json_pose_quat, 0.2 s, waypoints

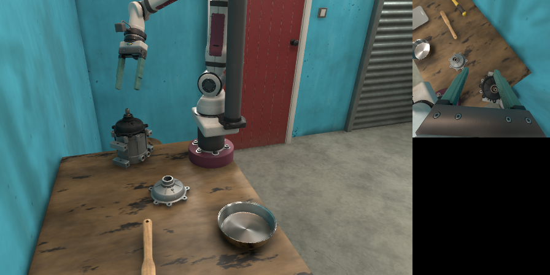R 273 -5 298, 26 47 -84, 78 -62 -11, 60. Camera 280 920 576, -24 -85 -46, -96 27 0
{"arm": {"position": [0.273, -0.005, 0.298], "rotation": [0.166, -0.871, -0.403, -0.228], "gripper": 0.060}}

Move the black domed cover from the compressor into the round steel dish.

{"arm": {"position": [0.281, -0.045, 0.264], "rotation": [0.116, -0.882, -0.396, -0.226]}}
